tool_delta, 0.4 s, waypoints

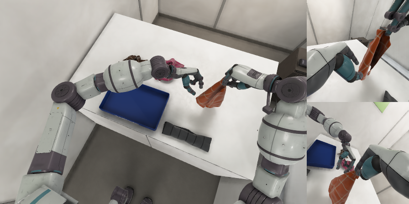R 293 691 351, -22 95 23, -65 -32 69, 0, tips 14 51 151, 26 59 153, 9 56 79. L 196 836 392, 48 71 -52, -73 -1 -68, 18, tips 21 -31 153, 23 -85 155, 8 -54 93. Base. Camera 1847, -4 93 36, 100 4 0

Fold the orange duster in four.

R500499500500500500500t512534484i506469482m500500500 L501501500501499500501t500500500i500499500m500500500 B500500500
